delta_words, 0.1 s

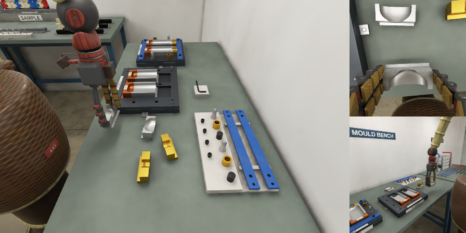R -210 377 443, 0 100 -2, -2 -2 -100, 83. Camera 481, 0 67 74, 100 1 0

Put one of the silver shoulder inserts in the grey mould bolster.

R right 27 away 66 tipaway 1 close 10
